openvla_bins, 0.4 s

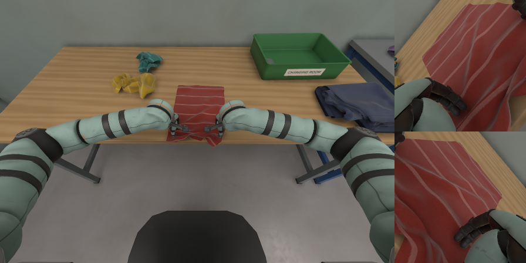R 91 -3 621, 0 65 76, -4 -76 65, 36, tips 13 15 104, 18 64 105, 4 64 105. L -93 -4 623, -1 65 76, -9 75 -65, 36, tips 13 -15 104, 18 -63 105, 4 -64 105. Base. Head 0 48. Camera 534, 0 -55 -84

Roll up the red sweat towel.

128 128 127 128 128 128 114 128 128 128 128 128 128 128 128 128 128 130 126 128 128 128 113 128 128 128 127 128 128 128 128 129 128 128 128 128 128
